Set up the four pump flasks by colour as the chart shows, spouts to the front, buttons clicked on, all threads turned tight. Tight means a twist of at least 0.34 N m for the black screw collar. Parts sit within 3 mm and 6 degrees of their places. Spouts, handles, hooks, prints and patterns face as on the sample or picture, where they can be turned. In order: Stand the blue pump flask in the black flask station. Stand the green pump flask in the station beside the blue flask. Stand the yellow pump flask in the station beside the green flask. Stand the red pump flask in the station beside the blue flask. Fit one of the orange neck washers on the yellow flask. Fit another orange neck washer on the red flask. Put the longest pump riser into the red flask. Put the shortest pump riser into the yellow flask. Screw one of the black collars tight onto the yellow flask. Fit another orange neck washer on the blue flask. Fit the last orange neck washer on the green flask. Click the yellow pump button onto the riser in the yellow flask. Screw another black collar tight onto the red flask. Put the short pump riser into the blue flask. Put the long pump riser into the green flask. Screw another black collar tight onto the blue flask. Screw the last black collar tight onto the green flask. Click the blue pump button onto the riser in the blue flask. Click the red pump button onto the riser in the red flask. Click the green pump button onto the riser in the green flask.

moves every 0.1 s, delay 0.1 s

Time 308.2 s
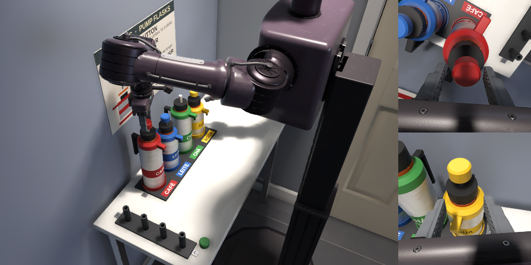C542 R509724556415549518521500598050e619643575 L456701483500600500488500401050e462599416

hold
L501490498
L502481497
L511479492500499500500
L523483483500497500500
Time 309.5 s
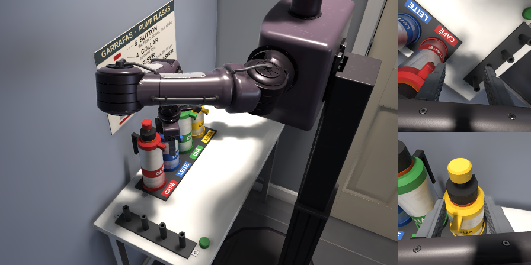C542 R509724556415549518521500598050e619643575 L480709459500600500519500402050e463605396

L517540469500487500500e506533477
L517540469500488500500e510537473
L517540469500489500500e514536470
L517539468500489500500e516529471
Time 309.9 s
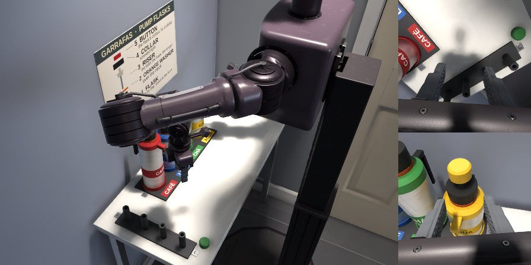C542 R509724556415549518521500598050e619643575 L488727446500600500538500408050e466619386

L517538468500490500500e518524473
L518538469501491500500e519520476
L518538469501492500500e519518479
L518538469500494500500e517517483
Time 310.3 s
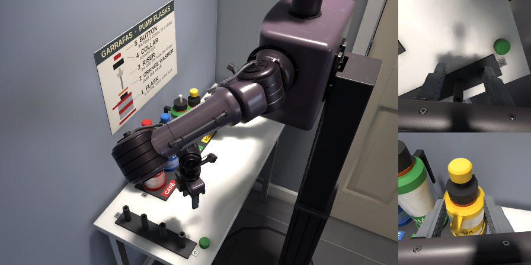C542 R509724556415549518521500598050e619643575 L495745432500600500552500415050e473630374

L519537469500494500500e515515487
L518535471501495500500e515514488
L514528476501496501500e512512492
L510519484500497501500e506509497
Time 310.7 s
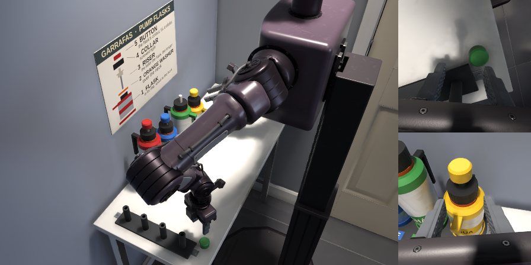C542 R509724556415549518521500598050e619643575 L503761419500600500560500420050e481637368

L506509493
hold
hold
hold
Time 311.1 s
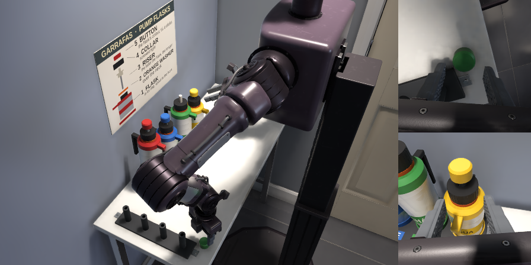C542 R509724556415549518521500598050e619643575 L506767414500600500562500422050e482640367

L501500499
hold
L501504499
L500510500
L500516500
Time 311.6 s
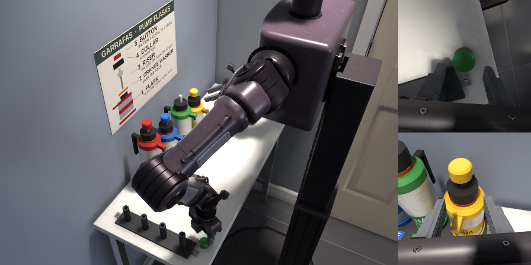C542 R509724556415549518521500598050e619643575 L506768414500600500562500422050e482640367

L501519500
L501518500
L500514500
L501508500
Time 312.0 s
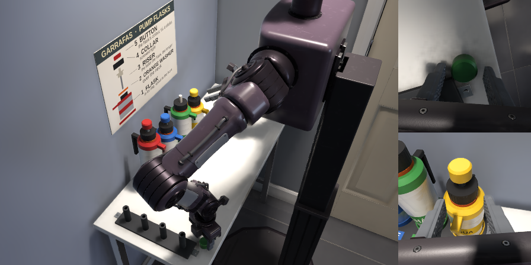C542 R509724556415549518521500598050e619643575 L506775414500600500562500422050e482646371

L501503500
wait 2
L501499500500500500460
L501499500500500500460
L501500499501500500460
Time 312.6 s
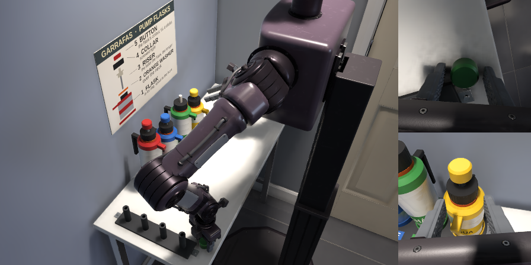C542 R509724556415549518521500598050e619643575 L506778415500600500562500422050e482647373

L501500499
L501500499500500500500
hold
L500499500
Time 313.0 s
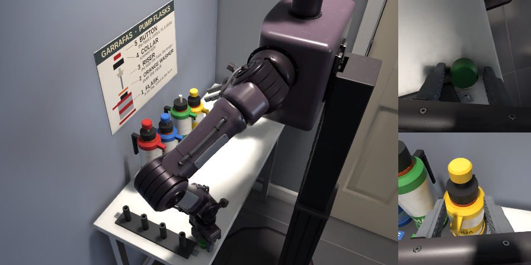C542 R509724556415549518521500598050e619643575 L506778415500600500562500422050e482647372

L500499500500500500460
L500500500500500500465
L501500499
L501495499
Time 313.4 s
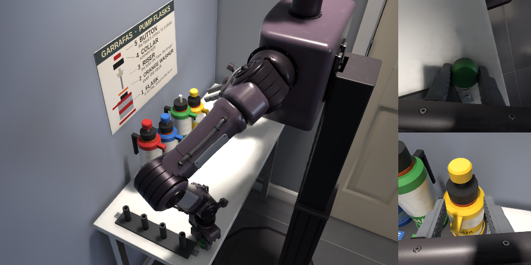C542 R509724556415549518521500598050e619643575 L506778415500600500562500422035e482647372

L501486499
L500480501500498500500
L500479504500496500500
L499480510500493500500
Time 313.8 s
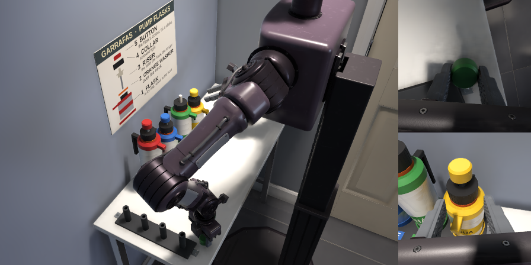C542 R509724556415549518521500598050e619643575 L505771415500600500564500423035e482644369

L497479518500488500500
L495477527500485500500e493498508
L495474534500484500500
L494471539500483500500
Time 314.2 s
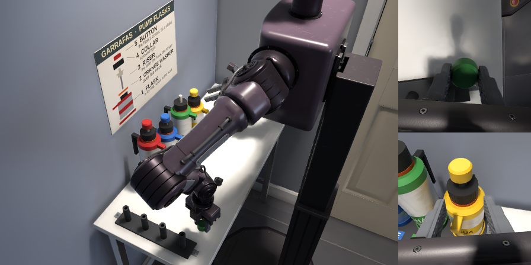C542 R509724556415549518521500598050e619643575 L504761424500600500577500436035e481641369

L493471539499483500500
L493471540499483500500
L494471539500483500500
L494471539500483500500
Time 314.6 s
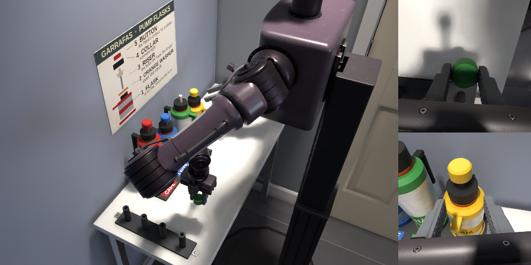C542 R509724556415549518521500598050e619643575 L500748442500600500591500458035e476643378

L493473539500482500500e486504537
L492473539500482500500e486501539
L493473539500483500500e486495541
L494472539500482500500e483484546
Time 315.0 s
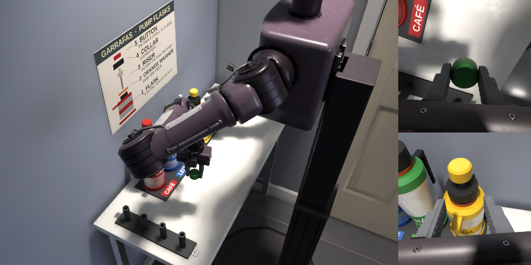C542 R509724556415549518521500598050e619643575 L497738458500600500598500480035e470645392

L493472539500482500500e483474548
L493473539500483500500e486469547
L493473539500483500500e490464546
L493473539500482500500e495463545
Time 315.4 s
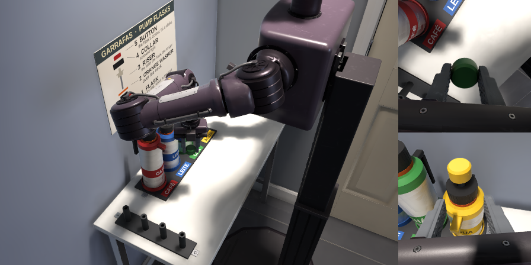C542 R509724556415549518521500598050e619643575 L494724478500600500600500509035e463635412

L493473540500482500500e499462542
L494473540500483500500e504461542
L493473540501483500500e507468537
Re499500500 L493473541501483500500e510474533
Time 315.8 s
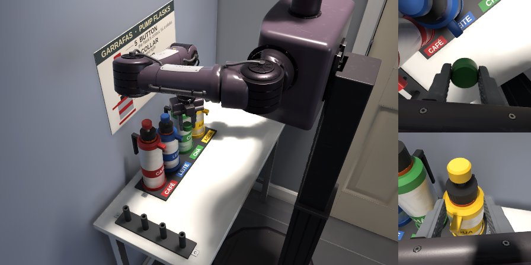C542 R509724556415549518521500598050e619643575 L490712496500600500594500535035e463618432

L493473540501483500500e514475534
L493473540500483500500e517474534
L493473540501483500500e517481530
L493474540501483500500e518490529
